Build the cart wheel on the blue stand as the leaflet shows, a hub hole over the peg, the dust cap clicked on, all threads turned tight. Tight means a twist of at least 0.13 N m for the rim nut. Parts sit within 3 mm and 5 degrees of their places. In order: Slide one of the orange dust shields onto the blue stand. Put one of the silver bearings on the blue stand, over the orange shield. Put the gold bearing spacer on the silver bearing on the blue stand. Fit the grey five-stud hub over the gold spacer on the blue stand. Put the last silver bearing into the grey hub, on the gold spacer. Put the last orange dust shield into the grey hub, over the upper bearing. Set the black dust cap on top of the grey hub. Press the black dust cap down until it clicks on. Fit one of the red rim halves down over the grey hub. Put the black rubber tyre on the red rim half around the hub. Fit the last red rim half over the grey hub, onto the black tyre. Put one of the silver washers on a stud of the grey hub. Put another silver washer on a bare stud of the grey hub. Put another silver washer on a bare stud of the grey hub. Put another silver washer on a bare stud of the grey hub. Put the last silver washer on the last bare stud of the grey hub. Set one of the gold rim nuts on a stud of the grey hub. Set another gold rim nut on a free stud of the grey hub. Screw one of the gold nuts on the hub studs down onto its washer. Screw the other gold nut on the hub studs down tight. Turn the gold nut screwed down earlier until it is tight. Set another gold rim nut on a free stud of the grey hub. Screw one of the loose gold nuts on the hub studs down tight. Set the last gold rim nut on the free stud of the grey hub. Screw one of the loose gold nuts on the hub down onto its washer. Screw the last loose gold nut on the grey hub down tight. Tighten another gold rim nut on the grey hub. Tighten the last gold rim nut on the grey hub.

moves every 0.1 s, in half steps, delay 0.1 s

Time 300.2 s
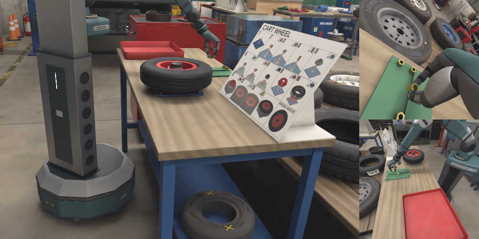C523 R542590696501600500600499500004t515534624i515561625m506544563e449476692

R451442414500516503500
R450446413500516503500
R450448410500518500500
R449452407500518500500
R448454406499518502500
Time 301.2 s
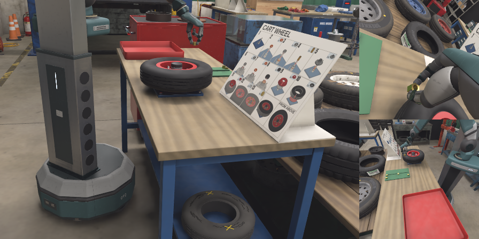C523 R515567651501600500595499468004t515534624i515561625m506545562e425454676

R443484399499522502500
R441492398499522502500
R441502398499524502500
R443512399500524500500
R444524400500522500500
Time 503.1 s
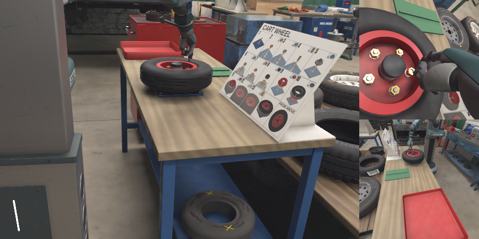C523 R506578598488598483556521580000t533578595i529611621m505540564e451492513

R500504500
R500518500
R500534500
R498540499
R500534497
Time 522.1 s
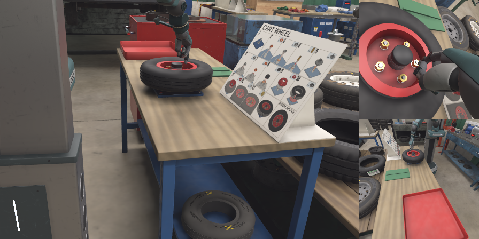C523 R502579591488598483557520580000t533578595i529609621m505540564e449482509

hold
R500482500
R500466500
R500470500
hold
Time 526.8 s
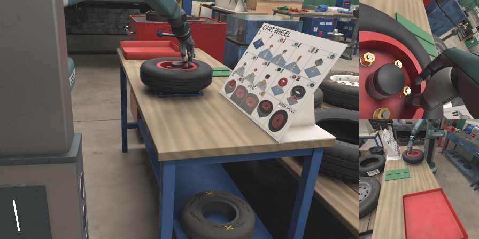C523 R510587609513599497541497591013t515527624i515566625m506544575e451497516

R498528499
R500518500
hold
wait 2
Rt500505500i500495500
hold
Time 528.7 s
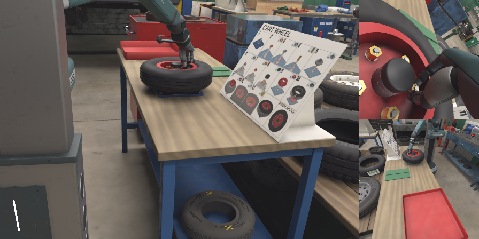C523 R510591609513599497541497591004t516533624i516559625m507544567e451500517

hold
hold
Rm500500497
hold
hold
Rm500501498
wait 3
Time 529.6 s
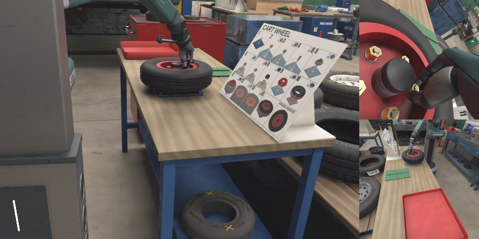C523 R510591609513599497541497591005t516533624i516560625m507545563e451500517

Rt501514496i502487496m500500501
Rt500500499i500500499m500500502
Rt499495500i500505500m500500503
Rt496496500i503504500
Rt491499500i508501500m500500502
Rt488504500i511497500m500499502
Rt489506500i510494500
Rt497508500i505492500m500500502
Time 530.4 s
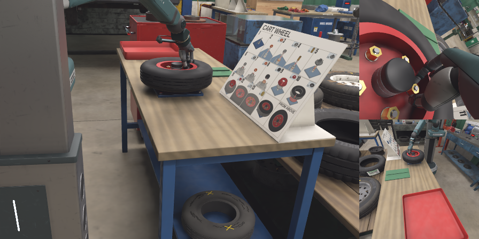C523 R510591609513599497541497591008t505531624i525562625m507545567e451500517

Rt506512499i498488498
Rt512515497i493484495
Rt514510498i493488495m500500501
hold
R500500500t513510497
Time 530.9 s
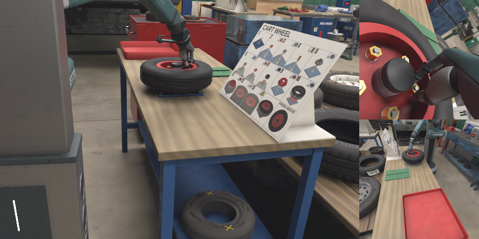C523 R510591609513599497541497591000t506537624i524555626m507545568e451500517

Rt513512496
Rt513514495i496488494
Rt514514495i496487494
Rt514515495m500500501
Rt514516494
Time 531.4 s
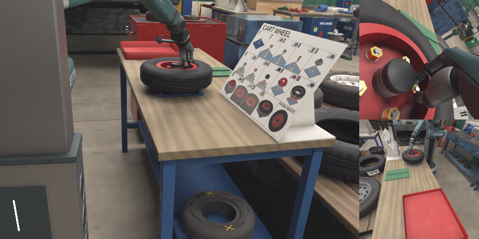C523 R510591609513599497541497591002t507534624i520557625m507545569e451500517

Rt514517494i499485494
Rt510499500i497503500
Rt510496500i497505500
Rt509496500i498507500
Rt503498500i501504500
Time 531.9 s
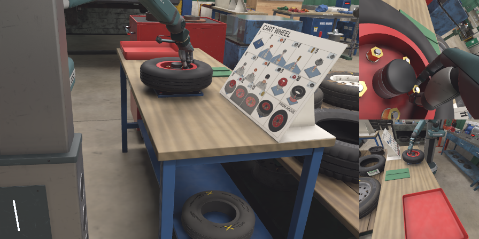C523 R510591609513599497541497591009t514530624i516561626m507545570e451500517

Rt494500500i505501500
Rt489503500i511497500
Rt487506500i512494500
Rt492507500i507493500
Rt501510499i500490498
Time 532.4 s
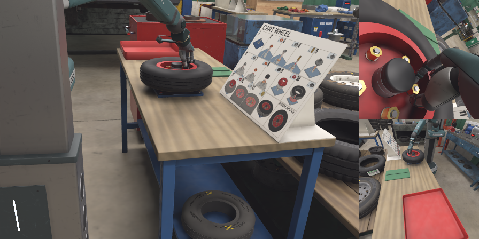C523 R510591609513599497541497591006t504532624i527560626m507545570e451500517

Rt509514498i494486496
Rt512516497i493484494
Rt514511498i495488495
Ri495488495
Rt513512497
Rt513513496i495487494
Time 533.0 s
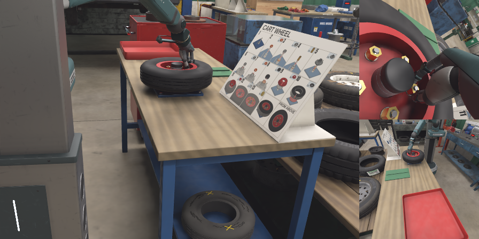C523 R510591609513599497541497591000t507535625i524556626m507545570e451500517

Rt513514495i496487494
Rt513515494i496486494
Rt513516494
hold
Ri499485494
Rt510513496i499489496
Rt510503499i498499499
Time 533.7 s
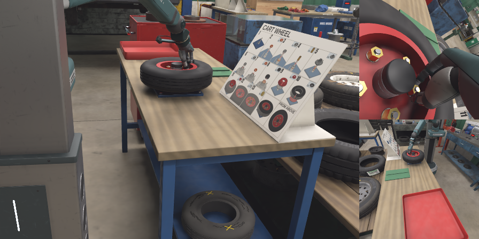C523 R510591609513599497541497591003t507533624i517557625m507545570e451500517

Rt510496500i498507500
Rt509496500
hold
Rt501499500
hold
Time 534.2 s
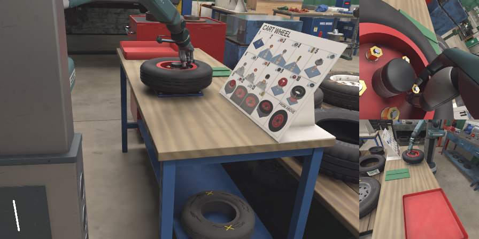C523 R510591609513599497541497591011t516528624i515564625m507545571e451500517

hold
Rm500500502
Rt499501500i500501500
Rm499500502
Rt499504500i500495500m499499503
Ri500495500
Rt500504500i500495500m500499502
Rt500502500
Rt501507498i502492497m500500498
Rt501513496i502486495m500500497
Rt501515495i502485494m500500497
Ri502486496m500500497
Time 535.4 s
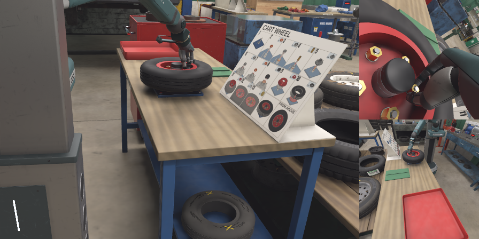C523 R510591609513599497541497591006t515531624i516560625m506544571e451500517

Rt501509498i501491498m500500497
Rt501507498i501494498m500500497
Rm500500497
Rm500500497
Rm500500497
hold
Rm500500497
hold
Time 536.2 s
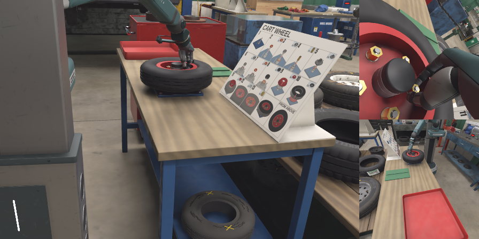C523 R510591609513599497541497591007t515531624i516561625m506544565e451500517

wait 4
Rt501511497i502489497m500500501
Rt500498500i500502500m500500502
Rt499495500i501505500m500500503
Rt495496500i505504500m500500503
Rt490500500i510500500m500500503
Rt487505500i512495500
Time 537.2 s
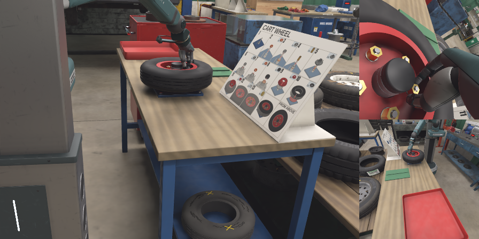C523 R510591609513599497541497591012t510527624i521564625m506544567e451500517

Rt490507500i509493500m500500502
Rt497509500i502491499
Rt507513499i496488497
Rt512516497i492484494m500500501
Rt514509499i494489496
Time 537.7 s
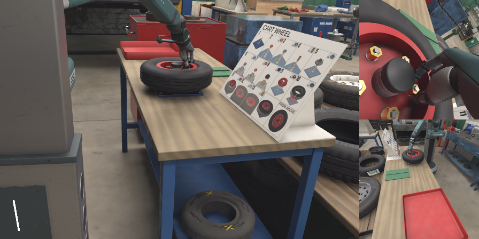C523 R510591609513599497541497591000t504536624i527555625m506544569e451500517

hold
Rt512509498i495490496
Rm500500501
Rt510510497
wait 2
Rt510512497
hold
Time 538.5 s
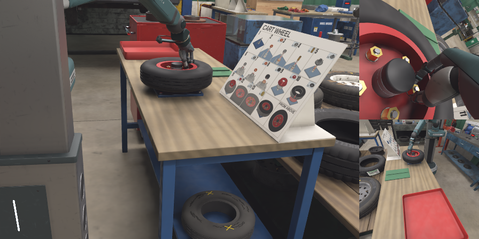C523 R510591609513599497541497591000t507534624i524556625m506544571e451500517

Rt507514496i497488494
Rt502507498i499495497
Rt497498500i503503500
Rt496496500i504505501
Rt499495500i501506501
Rt504494500i495506500
Rt509495500i491505500
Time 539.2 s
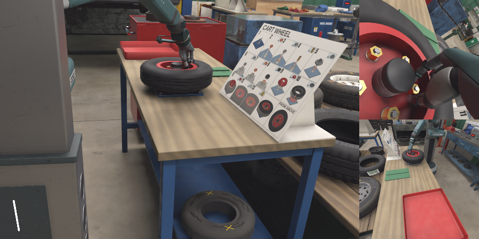C523 R510591609513599497541497591008t505530624i525562625m506544571e451500517

Rt510496500i491503500
Rt499501500i501500500
Rt502500500i497502500m500500503
Rt502500500m500500504
R500498500
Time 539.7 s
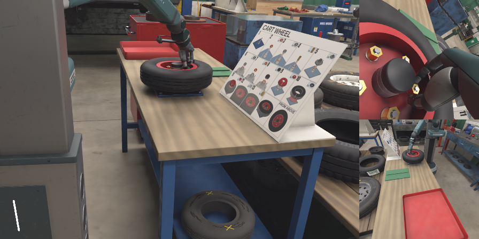C523 R510591609513599497541497591013t512527624i517566625m506544573e451500517

R500482500
R500462500t501500500i499500500
R500452500
R498456499
R500472500
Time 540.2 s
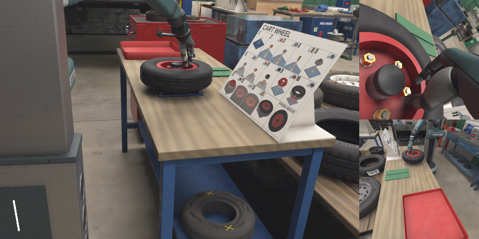C523 R510582609513599497541497591014t515527624i515567625m506544574e450495515

hold
hold
hold
R493478502502500501500
R481458508503504505500
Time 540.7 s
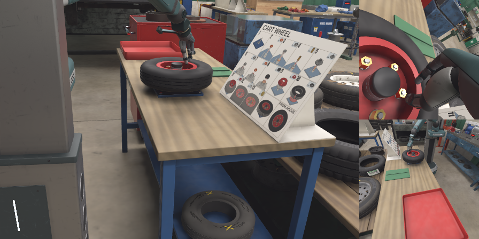C523 R510580609513599497541497591014t515527624i515567625m506544574e450493515

R452452518508512512500
R426468527513518519500
R415496534516520521500
R421522534516518521500
R445538523511512514500
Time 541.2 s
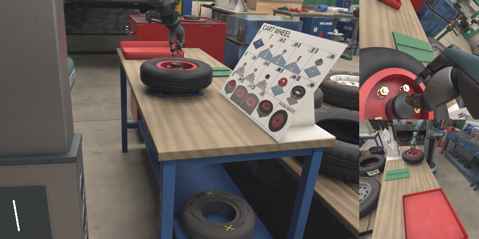C523 R493575616498600508554494584014t515527624i515567625m506544574e443487516

R473538511506506508500
R490524502
R497510500
R500500500500500500500
hold
R500502500
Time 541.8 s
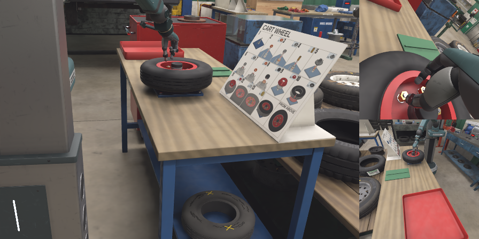C523 R489580618495599511557494582014t515527624i515567625m506544574e442489517

R500516500499500502500
R500532500496500502500
R503540500496500502500
R503538500496500502500
R501530498
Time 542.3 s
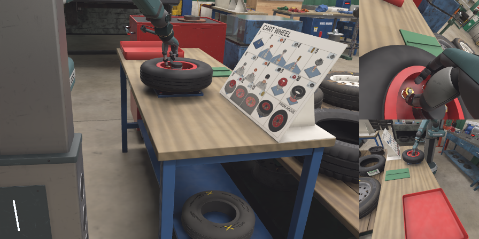C523 R489588618494599508557497582014t515527624i515567625m506544574e443494519

R500522500
R500514500
hold
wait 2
Rt500505500i500495500
hold
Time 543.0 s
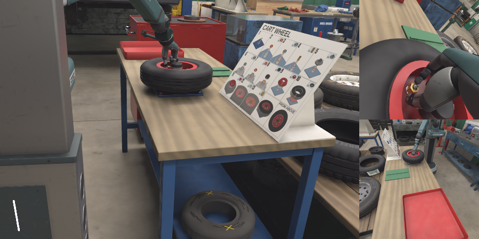C523 R489591618494600508557497582013t515527624i515567625m506544574e443496520

Rt500505500i500494500
Rt500502500i500494500
Rt500501500i500498500
Rt501506498i501494498m500500499
Rt502511497i502490496m500500497
Rt502515495i503486495
Ri502487495m500500497
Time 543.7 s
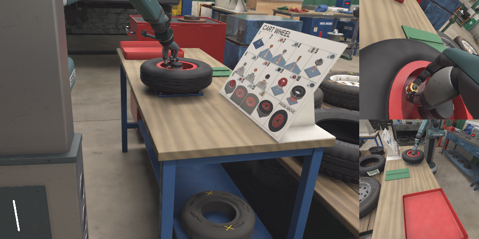C523 R489591617494600508557497582006t515532624i516560625m506544573e443496520

Rt501515495i502486495m500500497
Ri502485495m500500497
Rt502515495m500500497
Rt503513496i502487495m500500497
Rt504514496i503486495m500500497
Rm500500497
Ri502486495m500500497
Rm500500497
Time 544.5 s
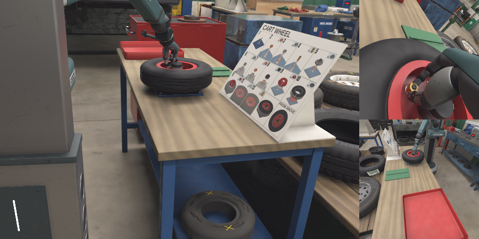C523 R490591617494600508557497582004t514533624i517560625m507544566e443496520

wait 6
Rt501508497i501492497m500500501
Rt500496500i501504500m500500502
Rt499495500m500500503
Rt495497500i506503500m500500503
Rt490502500i509498500m500500503
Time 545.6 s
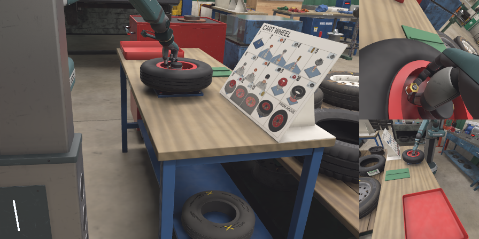C523 R489591618494600508557497582009t513529624i517563625m507544566e443496520

R501500498t488506500i511495500
Rt492508500i507493500m500500502
Rt501510500i501491499
Rt509513498i495487496
Rt513514497i493484494m500500501
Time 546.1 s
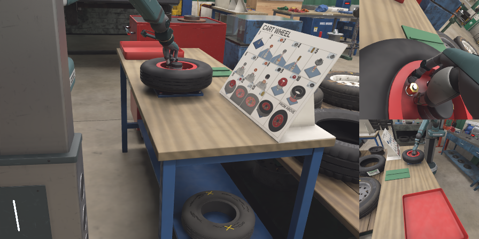C523 R489591618494600508557497582000t503538624i528556625m507544569e443496520

Rt513508499i494488496
Rt513508499
Rt513509498i495488495
Rt513511496i495487494
R500502500t513512495i495486493
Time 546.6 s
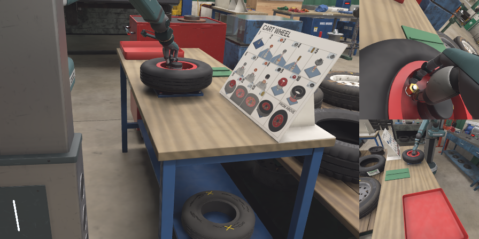C523 R489590618494600508557497582000t506537624i524557626m507544569e443496520

Rt513513495m500500501
Rt513514494
Ri499485494
Rt513516495
R500498497t508497501i497502500
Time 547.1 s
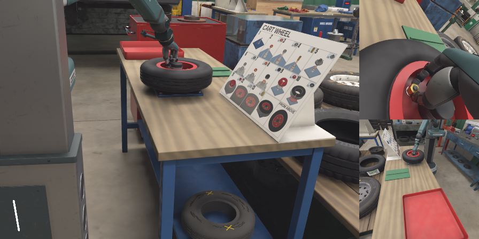C523 R489591618494600508557497582001t507535623i518558625m507544570e443496520

Rt508494501i497505500
Ri498505500
Rt499497500i502502499
Rt492501500i508499500
Rt488505500i512496500
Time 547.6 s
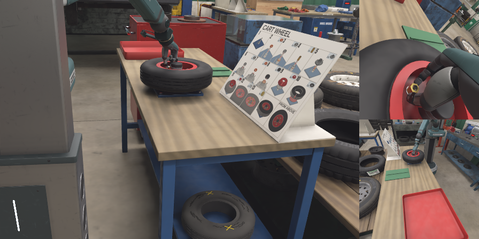C523 R489591618494600508557497582010t513529624i517563625m507544570e443496520

Rt489507500i511494500
Rt496508500i504492499
Rt505512499i497488497
R500500500t512515497i493484495
Rt515509499i494487496
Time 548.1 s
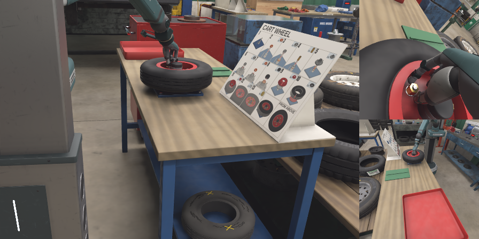C523 R489590618494600508557497582000t503538624i527556625m507544570e443496520

Rt513507499
Rt513507498i495488495
Rt513508497i495487494
Rt513509496i495487493
Rt513510496i495487493
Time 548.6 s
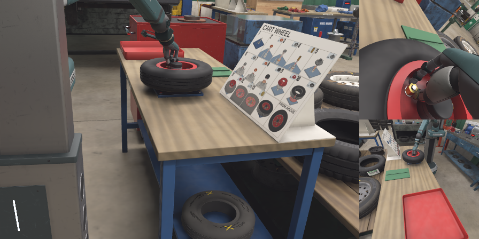C523 R490591618494600508557497582000t505540623i523556626m507544570e443496520

Rt514510496
Rt514511496
hold
Rt510511497
Rt510504499i499493497
